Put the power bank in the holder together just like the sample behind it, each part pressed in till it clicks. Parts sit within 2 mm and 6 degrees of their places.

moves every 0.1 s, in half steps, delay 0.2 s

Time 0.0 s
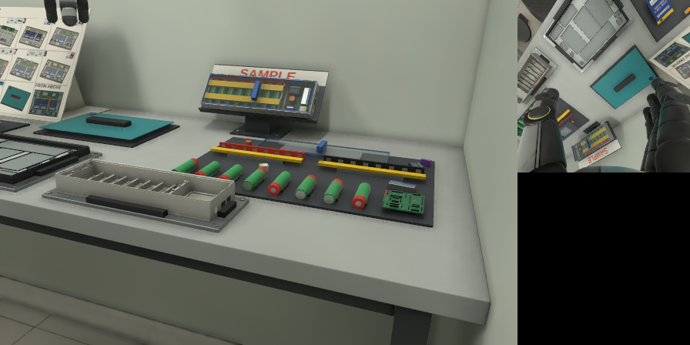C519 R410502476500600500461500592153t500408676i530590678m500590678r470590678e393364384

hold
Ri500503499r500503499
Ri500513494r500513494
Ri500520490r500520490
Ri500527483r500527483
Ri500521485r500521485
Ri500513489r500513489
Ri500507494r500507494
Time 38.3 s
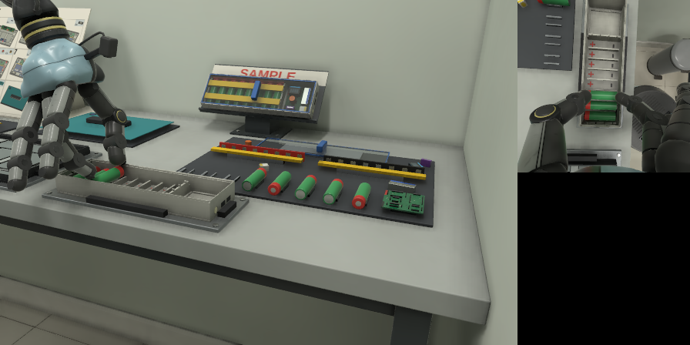C519 R442552411537592483465497406043t500466676i530622659m500531678r470622659e343400415

R508484512508502518500
R512482516513502528500
R516486520515500534500e593464456
R518490524517500536500e589478470
R516494526517500534500e582492484
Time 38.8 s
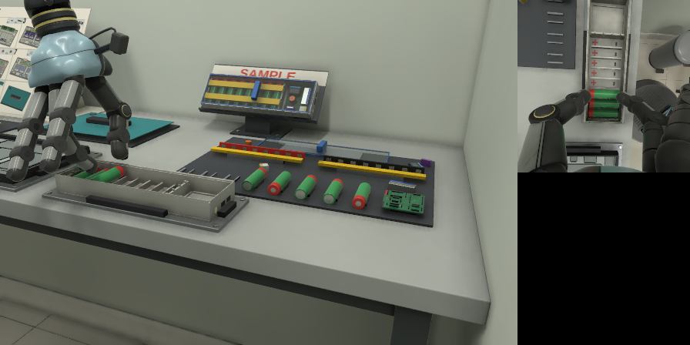C519 R443550413527595487464497407045t500465676i530625657m500533678r470625657e353394409

R514506522515500530500e580500492
R510516514512500524500e570508497
R506514508
hold
R498500500
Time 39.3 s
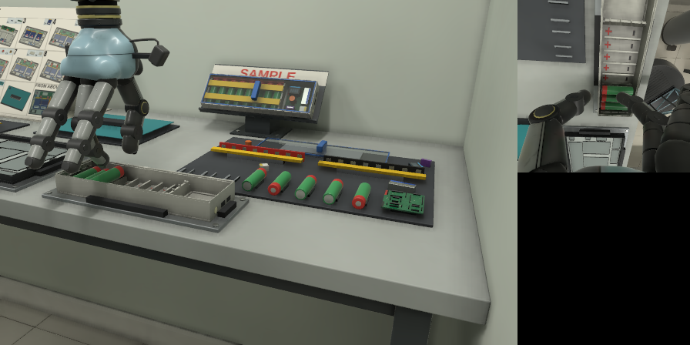C519 R446551418502600498465499406045t500465676i530625657m500533678r470625657e372393406

hold
hold
hold
R500506498
R500512498
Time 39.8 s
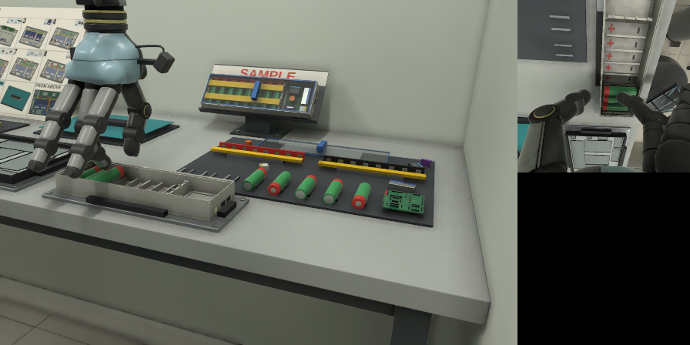C519 R446551419500600500465500406045t500465676i530625657m500533678r470625657e374393406

R500516496
R498516496
R498518498
R498518498m500502501
Rm500503501
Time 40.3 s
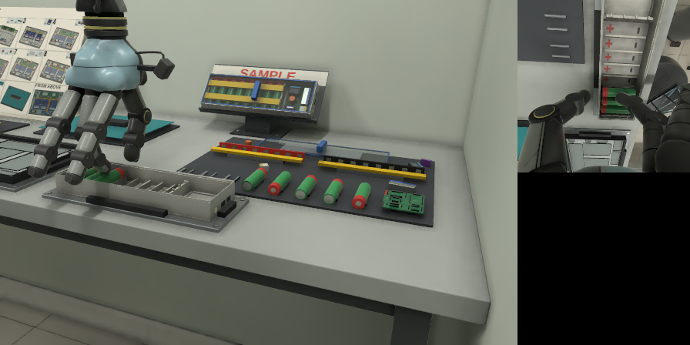C519 R446554418500600500465500406043t500465676i530625657m500531677r470625657e375394407

Rm500504502
Rm500505503
Rm500506503
Rm500506504
R500500502t500498500m500509504
R502484504m500510504
R524474506500500494500t500498500m500511503
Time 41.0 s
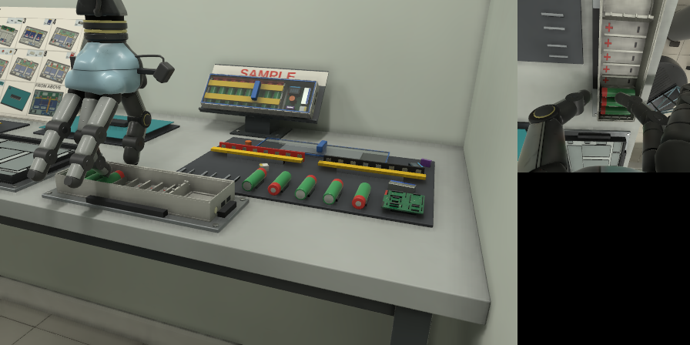C519 R446554418499600499465499406042t500465676i530625657m500530677r470625657e376395408

R562472505496500486500m500504500
R598480502494500478500m500497498
R618488504492500474500
R624492502489500472500m500497499
R626498504489500472500
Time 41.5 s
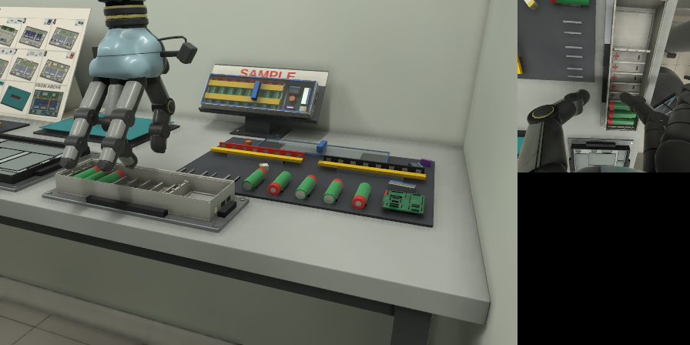C519 R460549419509600496465500406051t500463676i530625657m500537679r470625657e374396409

R624504504489500470500m500499500
R622508502491500470500
R604514502492500474500
R576520501494500480500
R542520501
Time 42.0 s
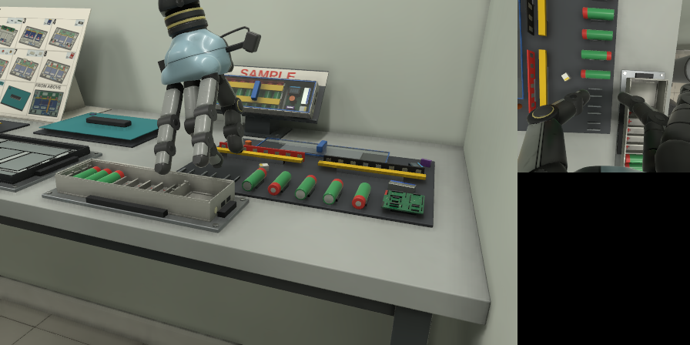C519 R491550419531594488465500406050t500463676i530625657m500536678r470625657e380409422

R516510502500500494500
hold
hold
R500500500500500498500
hold
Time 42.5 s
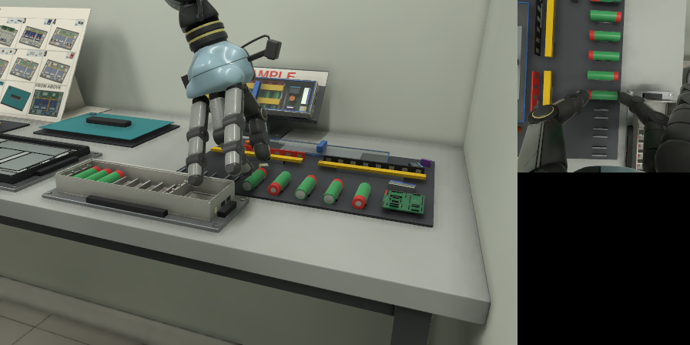C519 R499553419537592486465500407050t500463676i530625657m500536678r470625657e384416427

hold
hold
R500512500
R502524500498502498500
R502522500
R500510502500500498500
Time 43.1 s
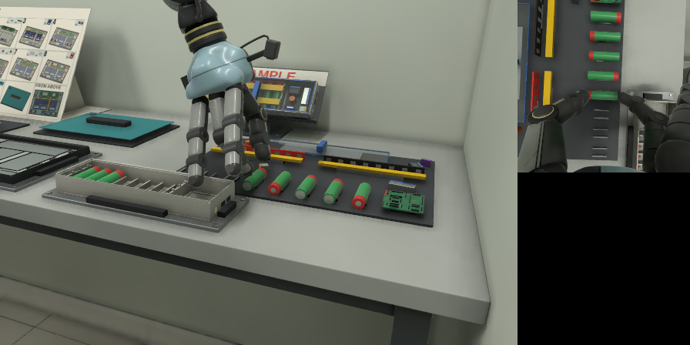C519 R499553419538592486464500407050t500463676i530625657m500536678r470625657e384416428

hold
R500500498
hold
hold
hold
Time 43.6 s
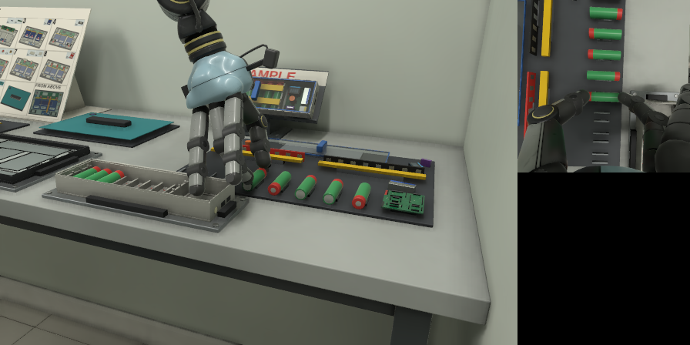C519 R499556419539591485464500407050t500463676i530625657m500536678r470625657e385418429

Rt500503500m500496500
Rt500505500m500494500
hold
Rt500505500m500494500
Rt500505500m500494499
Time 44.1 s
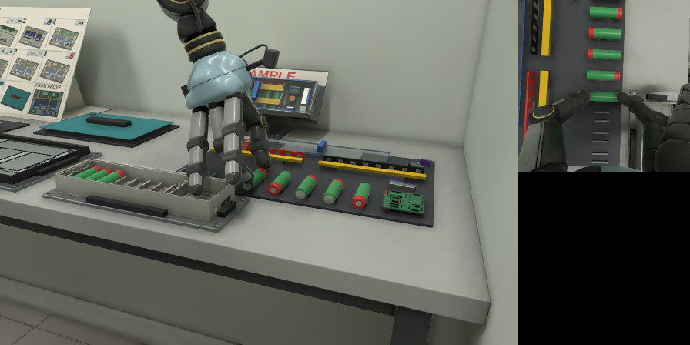C519 R499556419539591485464500407046t500465676i530625657m500533678r470625657e385418429

Rm500499499
Rt500501500m500497499
Rt500502499i500496503m500494498r500496503
Ri500495505m500494499r500494505
Ri500493505r500493506
Ri500493505r500493505
hold
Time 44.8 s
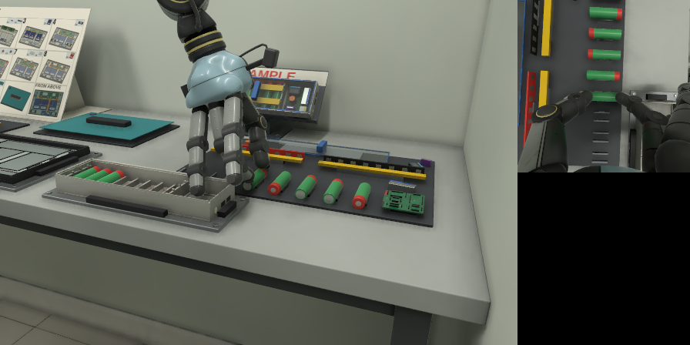C519 R499556419539591485464500407040t500468676i530622660m500531678r470621660e385418429

Ri500497503r500496503
hold
hold
R500494500
R500486500i500501499
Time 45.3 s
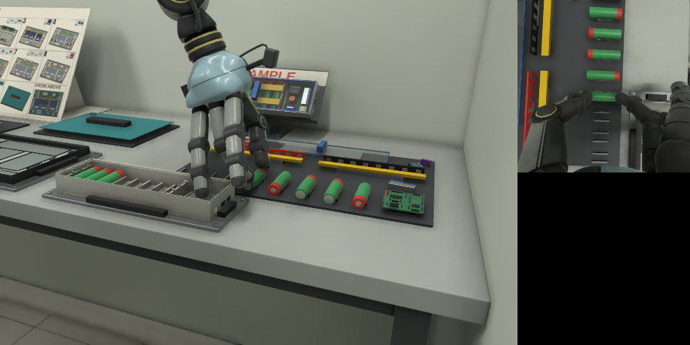C519 R499556419539591485464500407040t500468676i530615665m500531678r470614665e384418429

R496470498
R486458496
R450458489i500499501
R412468482498500502500
R386474478
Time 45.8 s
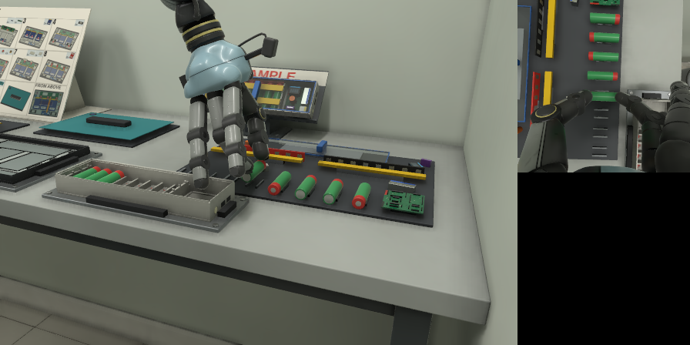C519 R498551419539591485464500407040t500468676i530615665m500531678r470613666e381415428

R380478476i500501499
R378486476498500502500
R377492474496500502500
R379498474i500499500
R388504476
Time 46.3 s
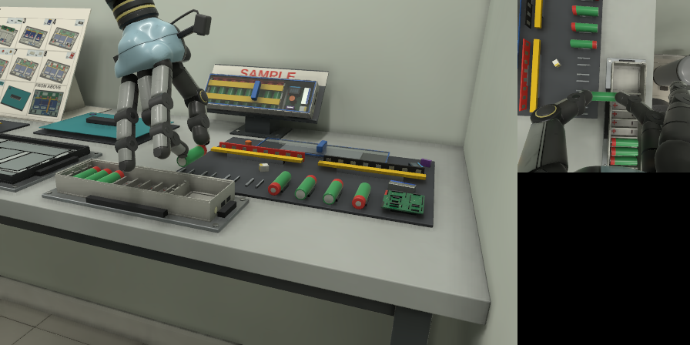C519 R472544414538591485465500407040t500468676i530614665m500530678r470613666e360404421

R418518484498502502500
R452528491
R482524496
hold
hold
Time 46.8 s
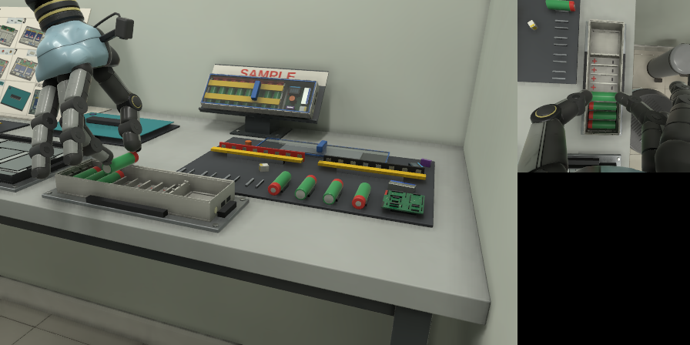C519 R449547409538591484464498407040t500468676i530613666m500530678r470613666e342402416

hold
hold
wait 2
R500508500500500502500
R498516500
R500520498
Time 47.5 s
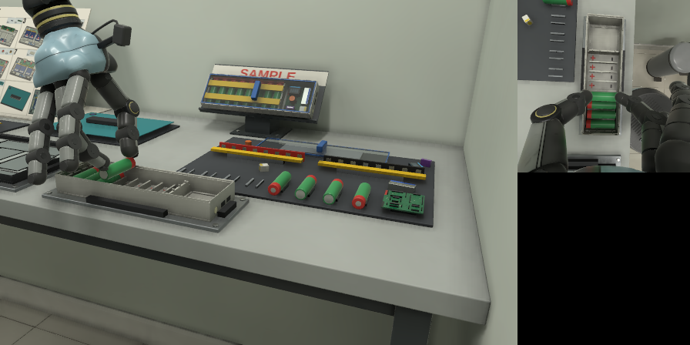C519 R448548409537591483464497407040t500468676i530613665m500530678r470613666e342402417

R500516498
R500510498
hold
R500500500
hold
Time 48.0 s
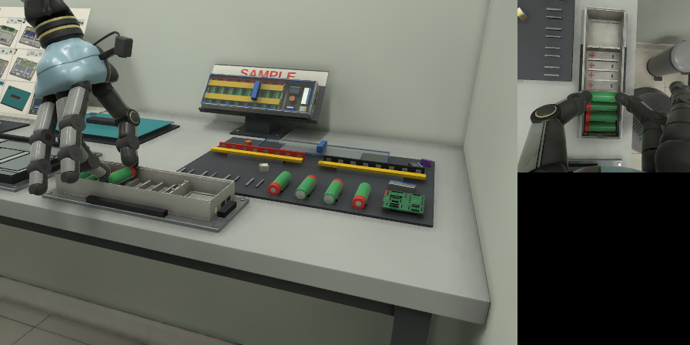C519 R448552409536592483464497407040t500468676i530613665m500530678r470613666e345403419

hold
Rt500502500r500501499
Rt500499500i500505497m500498499r500505496
Rt500498500i500509493m500502500r500510492
Rt500497500i500510492m500503500r500510492
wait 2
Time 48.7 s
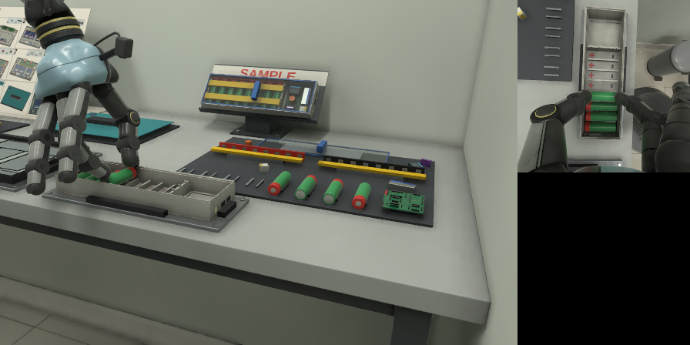C519 R448552409536592483464497407040t500467676i530617663m500530678r470616664e345403419

R500492502502498502500
R502476504502498506500
R506472508506500516500e529470471
R512484518513502530500e566472475
R518498526519502540500e592482484
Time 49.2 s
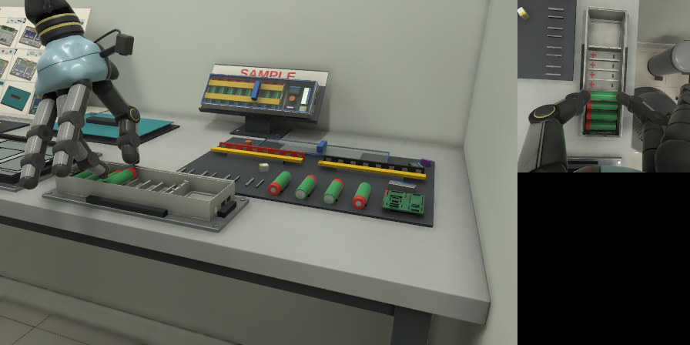C519 R448550409535592484465497406045t500465676i530625657m500533678r470624657e346401417

R521502528521500542500e596498496
R516508526519500538500e594504500
R514516520515500530500
R510516512510500518500
hold
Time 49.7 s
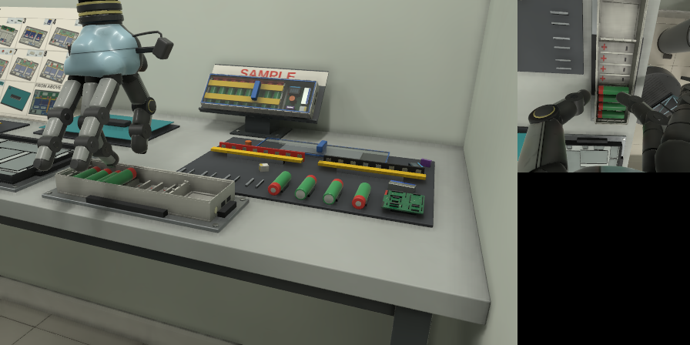C519 R451549414510599495465499406045t500465676i530625657m500533678r470624657e364398414

R498500500
hold
R500500500500500502500
hold
hold
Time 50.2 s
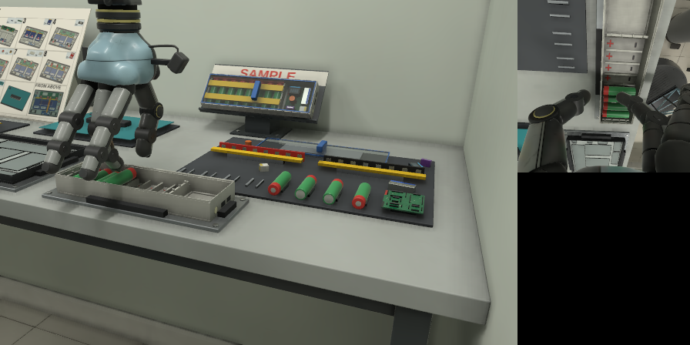C519 R452551417500600501465500406045t500465676i530625657m500533678r470624657e372399414

hold
R492498490492500484500t500502500m500498500e466490495
R486496480481500468500t500501500e432486493
R478494478477500460500t500503500i500496504m500496499r500496503e406494500
R482498478477502460500i500499500m500498500r500501500e396516520
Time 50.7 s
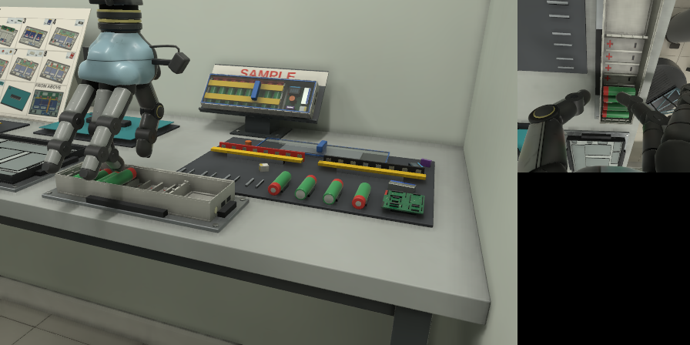C519 R452551416502600499464499407045t500465676i530625657m500532678r470624657e370399414

R484502478477502460500i500498501m500496499r500499501e385538540
R486502482479502464500t500500501i500502498m500501500r500503498e395546546
Rt500501500m500501500e433534531
hold
R502500498
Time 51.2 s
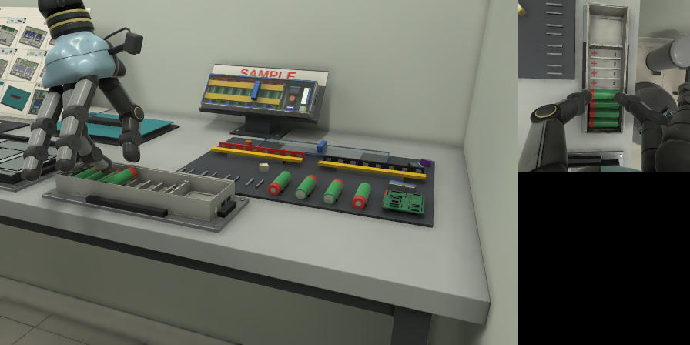C519 R448550410532593481463494407038t500467676i530623658m500528677r470624658e347402418

hold
hold
hold
R500504500
R500508500
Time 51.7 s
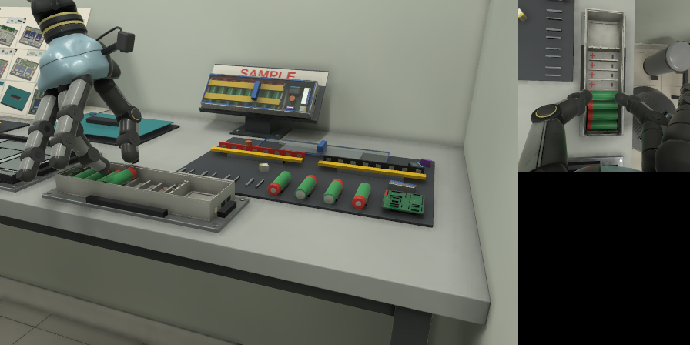C519 R448550410535591479462494408039t500468676i530625657m500530678r470625657e343404420

R500508498
R498504496
R498502496
R498502496
hold
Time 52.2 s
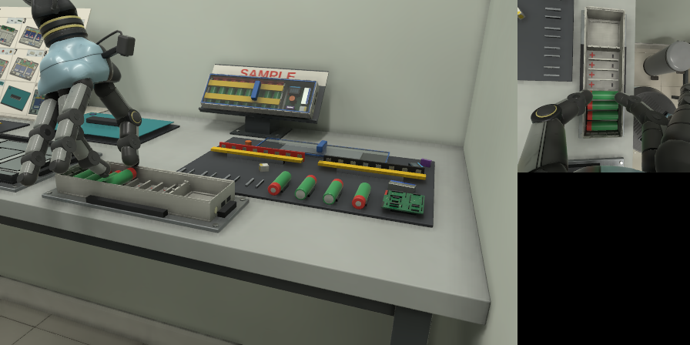C519 R448552410535591479462494408039t500468676i530625657m500530678r470625657e344405420

hold
hold
R500492500t500496500m500503500
R502486502500500502500
R506486510508500516500e542472475
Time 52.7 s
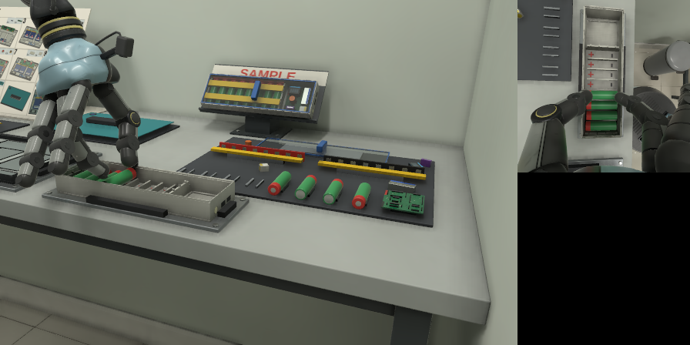C519 R448552409535591479462494408039t500468676i530625657m500530678r470625657e344404420

R514492518517500530500t500499500e585458462
R522496522523498538500e607460462
R520502524523498538500e605478472
R516506526523498538500e602494486
R516506520521500532500e582506496
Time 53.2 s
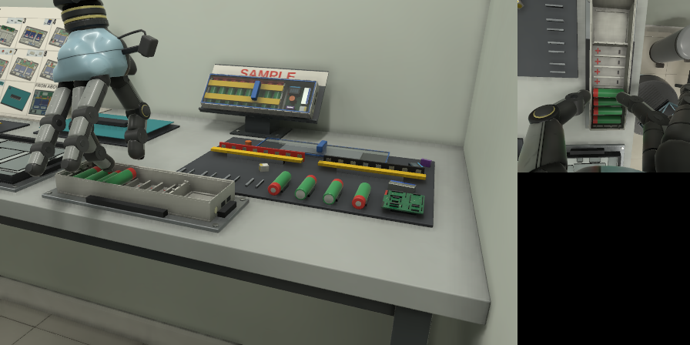C519 R450550413518598489464496407045t500464676i530625657m500532678r470625657e356399415

R510504510512500520500
hold
hold
hold
hold
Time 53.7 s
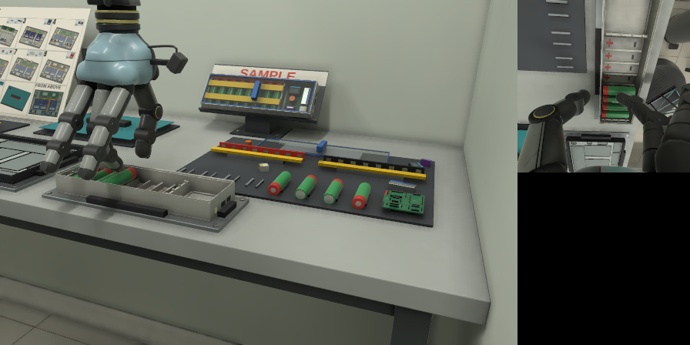C519 R451551417500600499464499407045t500464676i530625657m500532678r470625657e371399414

hold
R500506500
R500512498502498500500
R498514496
R498514494
R498516494m500502501
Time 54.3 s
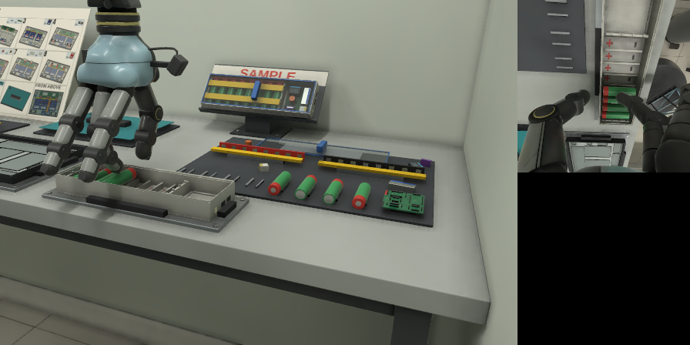C519 R452552417500600500465500406045t500464676i530625657m500532678r470625657e372399414

R498516494m500503502
R498512496m500504502
Rm500506503
Rm500508503
hold
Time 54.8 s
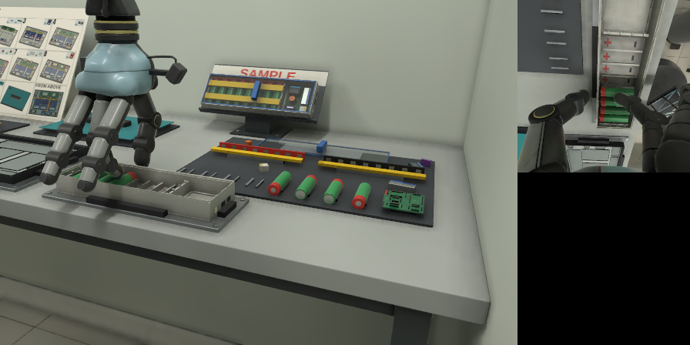C519 R451555415500600500465500406041t500464676i530625657m500528676r470625657e374400414

Rm500510504
R504500502t500498500m500513504
R510488506500500498500m500514504
R536482507498500494500m500514503
R572478505496500486500m500506501
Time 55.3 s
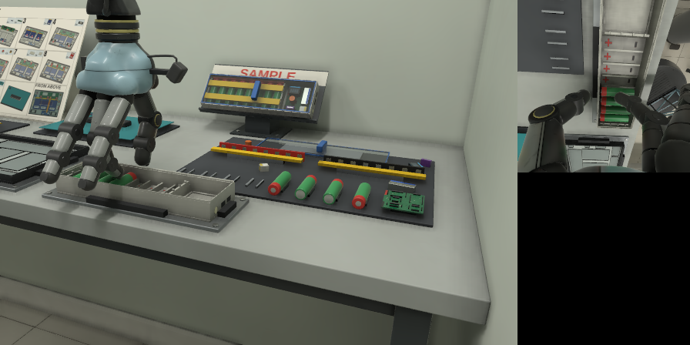C519 R451554416500600500465500406042t500464676i530625657m500530677r470625657e374400414

R606482500494500478500m500496499
R624484498492502474500m500494498
R630488498489500472500m500494498e523550548
R634496499489500472500e529558551
R632502499489500470500
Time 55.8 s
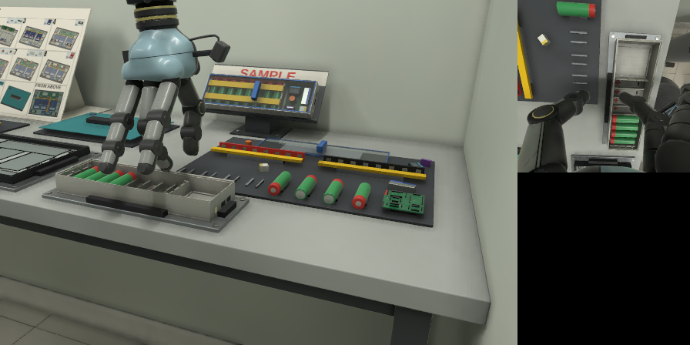C519 R471550416512599496465500406053t500463676i530625657m500538679r470625657e376404419

R630508500491500470500
R612514498492500474500
R582520498494500482500
R548518499496500488500
hold
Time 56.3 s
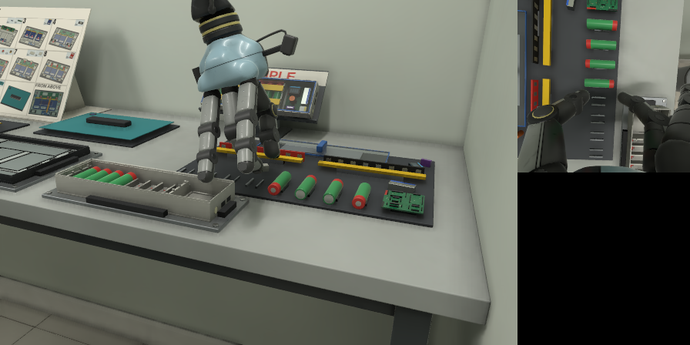C519 R505551416534593486465499406050t500463676i530625657m500535678r470625657e386419430

R504502500
hold
hold
hold
R500512500500500498500
R500524498500502498500
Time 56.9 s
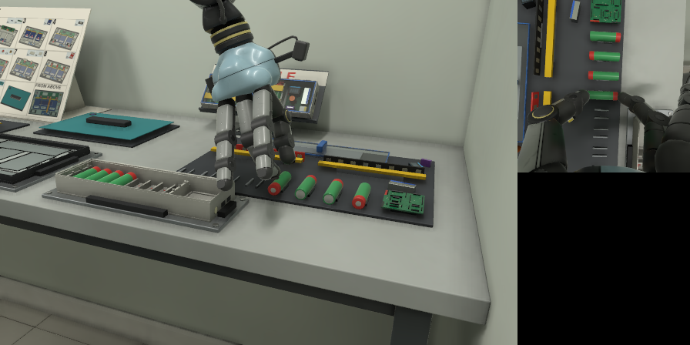C519 R509553416538591486465500406050t500463676i530625657m500535678r470625657e388424432

R498522498
hold
hold
hold
Rt500502500m500498500
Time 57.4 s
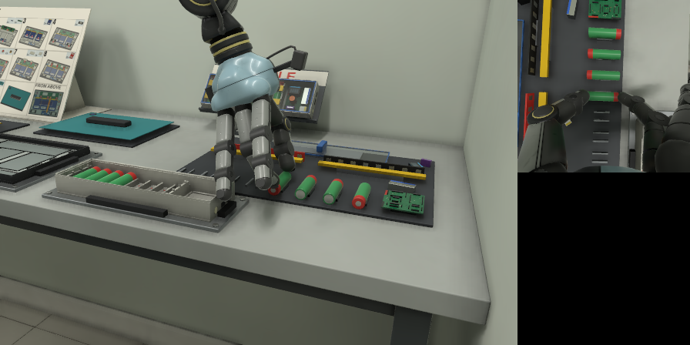C519 R509556416538591485464500407050t500463676i530625657m500535678r470625657e389425433

R500500500t500505500m500495500
Rm500495500
Rt500505500m500495500
Rt500505500m500495500
Rt500505500m500499500
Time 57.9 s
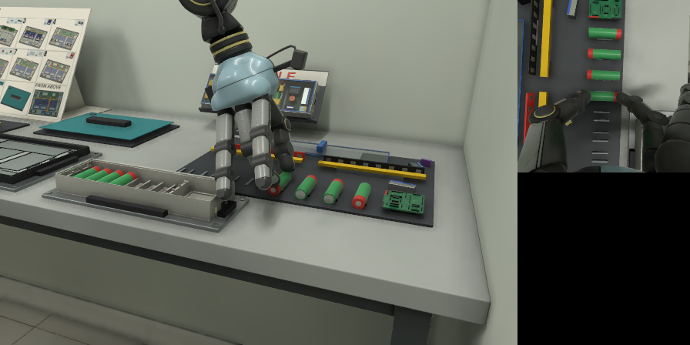C519 R509556416538591485464500407043t500466676i530625657m500532678r470625657e389425433

Rt500505500
Rt500502499i500499501m500496499r500499500
Rt500502499i500495504m500494499r500497503
Ri500493506r500495505
Ri500493506r500493506
Ri500494505r500496504
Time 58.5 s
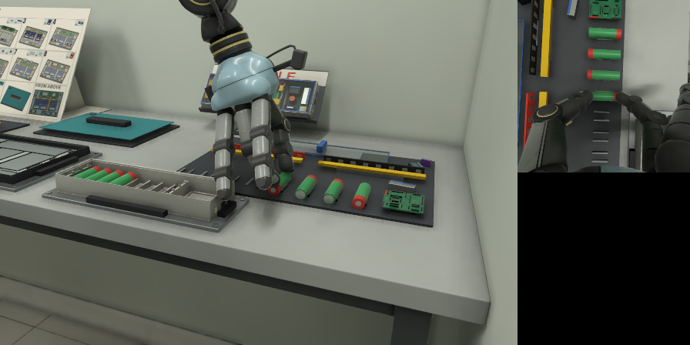C519 R509556416538591485464500407040t500469676i530623658m500531678r470624657e389425433

Ri500495503r500497502
hold
hold
R500494500
R500484500500498500500
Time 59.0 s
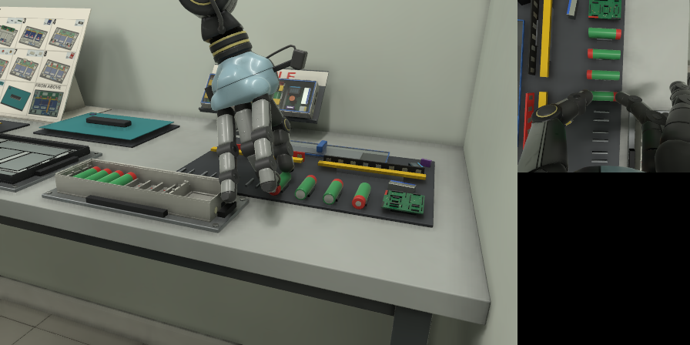C519 R509556416538591485464500407040t500469676i530613665m500531678r470615665e389425433

R494468498502490502500
R486460496502478504500
R478466492502464508500
R472482493502450510500
R468492491502444512500
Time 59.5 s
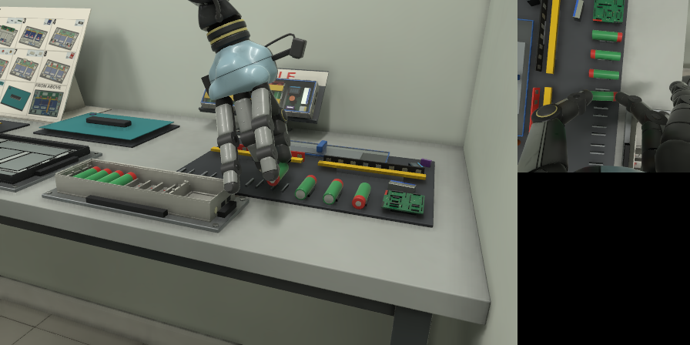C519 R508552416538592487468500405040t500468676i530613665m500531679r470612667e389419428

R466492491500440512500
R462490493498434512500
R460490491498428514500
R456488489496422516500e540454399
R450490489494414514500e532464413
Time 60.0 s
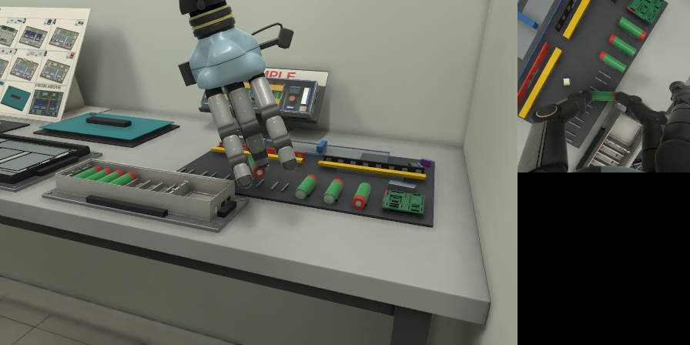C519 R499548414532595505519499402040t500468676i530613665m500531679r470612668e398398403

R446492493494408512500e527472423
R446492489494404508500
R448494489496404506500
R446494491498406504500
R446498491502408502500
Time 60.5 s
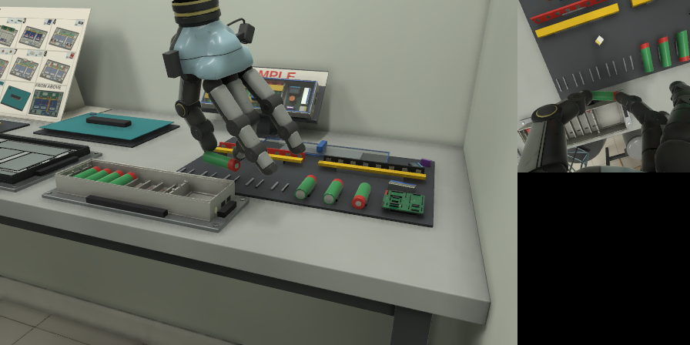C519 R488546413515597516576499435040t500468676i530613665m500531679r470612668e406389382

R448500489506412502500
R452502489510414502500
R452502491512416504500
R452502491514414506500
R450504491514410510500
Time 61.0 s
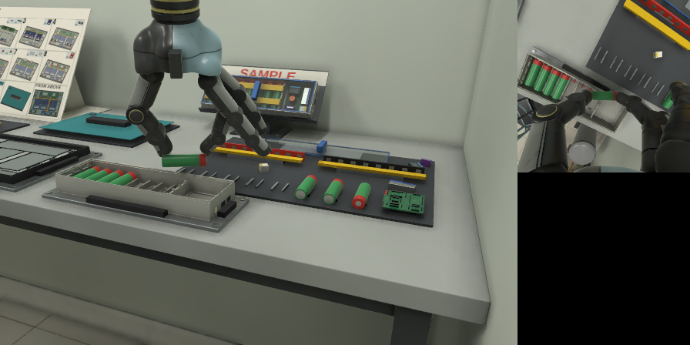C519 R473545410497597523599499517040t500468676i530613665m500531679r470612668e410386367

R448506491514406514500e540518485
R448508493512406516500e542524497
R456514495508424514500
R470518497506446510500
R484514498502472508500
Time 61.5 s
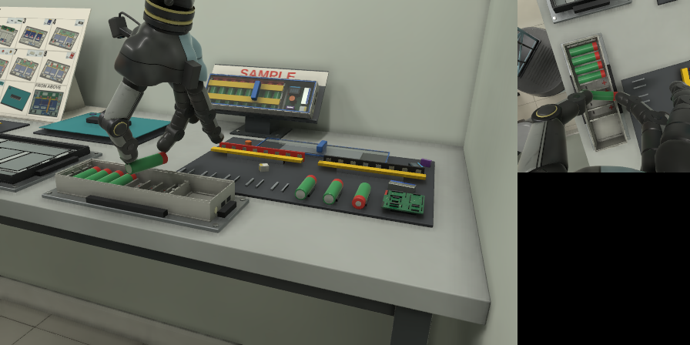C519 R460545408472593522557498582040t500468676i530613665m500531679r470612668e418388360

hold
hold
hold
hold
hold
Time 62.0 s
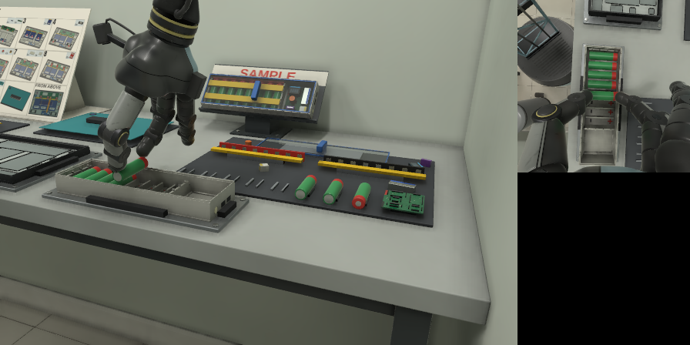C519 R456548408462591516535498594040t500468676i530613665m500531679r470612668e423391361

hold
R498510498500500498500
R496518498500502496500
R496524498
R500520500
R500512500
R500504500
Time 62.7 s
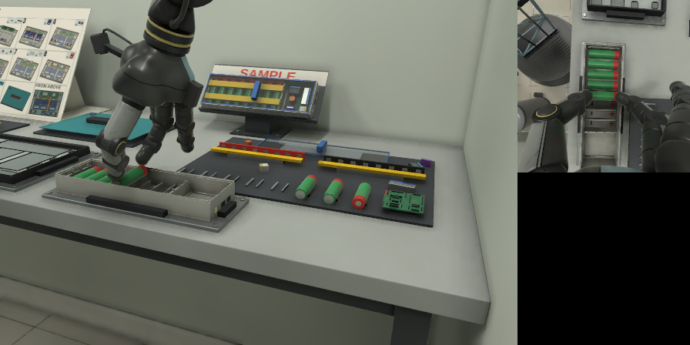C519 R455551407464592517536497593040t500468676i530613665m500531679r470612668e424392361

hold
hold
Ri500500501r500505496
Rt500501500i500502499m500497499
Rt500499500i500507495m500500499r500513490
Rt500497500i500510492m500502500r500512490
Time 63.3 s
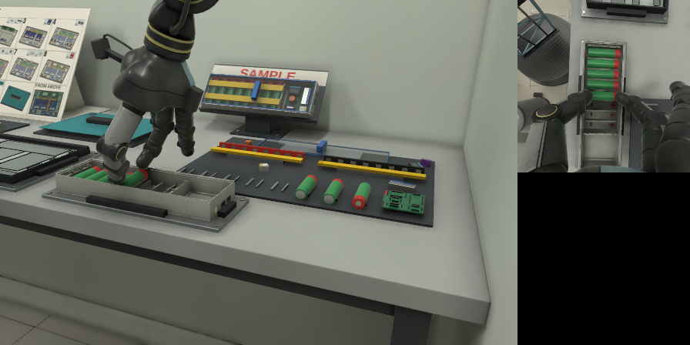C519 R455552407464592517536497593040t500468676i530614665m500531679r470612668e425393362

Rt500496500
Rt500497500m500502500
Rr500505496
Rt500497500
R500498498
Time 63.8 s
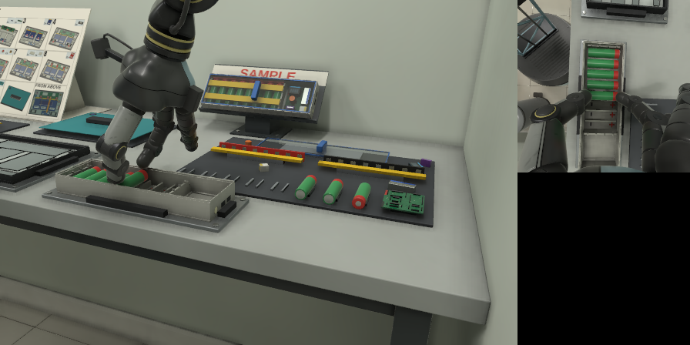C519 R455552407464592517536497593043t500466676i530624658m500532678r470620661e425393362

R498484496500500496500
R496472492496500490500t500497500
R486476480487500472500t500498500e428456499
R477490470477500456500t500500501e410450502
R475502468477500450500t500501500e410456508
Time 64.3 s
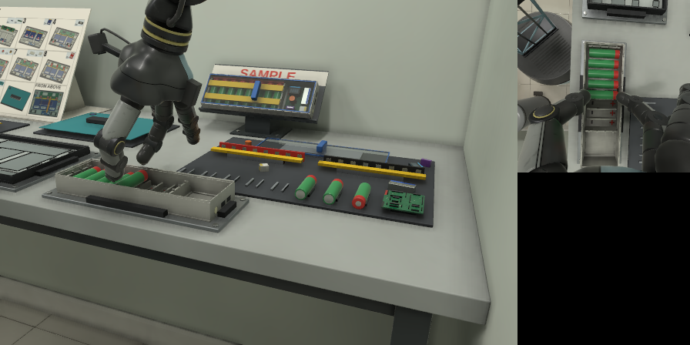C519 R455550407466593516536497593046t500464676i530624657m500533678r470625657e422391361

R482512474481500458500e430474525
R488518484487500472500e455488533
R494512494492500484500e476496524
Re490498510
hold
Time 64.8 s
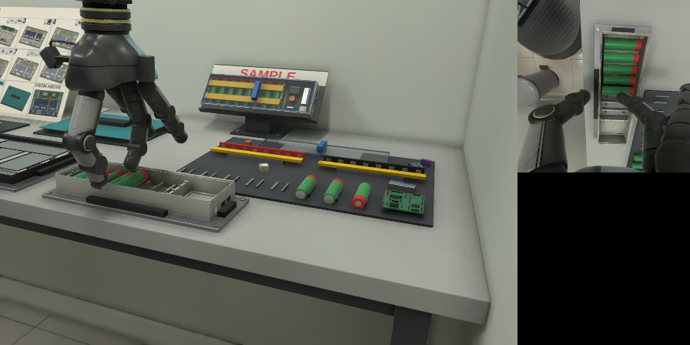C519 R451551400498600501536499593045t500464676i530624657m500533678r470625657e404382364

R500502500500500500500
hold
hold
hold
R500508500500500502500
